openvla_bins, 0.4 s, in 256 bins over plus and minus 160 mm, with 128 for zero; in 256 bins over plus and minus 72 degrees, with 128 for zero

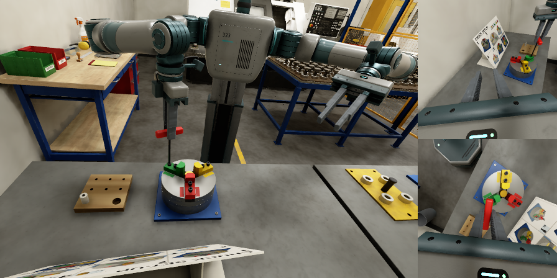R -118 -19 602, -12 82 55, 49 53 -69, 17. L 315 -46 521, -69 70 -20, -65 -48 58, 32. Base. Camera 567, 12 -82 -56

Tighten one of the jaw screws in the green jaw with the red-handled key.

127 128 128 138 59 82 0 128 128 128 128 128 128 65 128 128 128
